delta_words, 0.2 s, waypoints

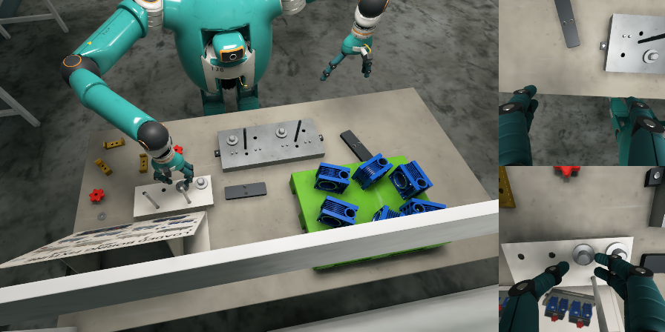R -242 738 377, 0 100 0, 99 0 17, 36, tips 0 -27 145, 12 26 146, -12 26 146. L 319 601 707, 0 100 0, -99 0 -17, 126, tips 0 75 145, 12 -74 147, -12 -74 147. Base. Camera 822, -1 87 50, 100 1 0

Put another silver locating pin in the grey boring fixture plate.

R right 1 down 8 open 1t500500500i500500500m500500500 L right 0
